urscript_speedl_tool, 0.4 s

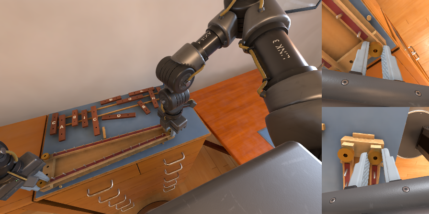R 40 515 307, 0 100 0, 65 0 -76, 23. L -399 514 111, 0 100 0, -52 0 -86, 22. Base. Camera 1522, 0 76 65, 100 0 0

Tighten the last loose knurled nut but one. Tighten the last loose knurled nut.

speedl(in_tool([0.000, 0.000, 0.000, 0.00, 0.00, 0.00]), a=5) # right
rq_move(170) # right
speedl(in_tool([0.000, 0.000, 0.000, 0.00, 0.00, 0.01]), a=5) # left
rq_move(169) # left
set_base([0.000, 0.000, 0.000])
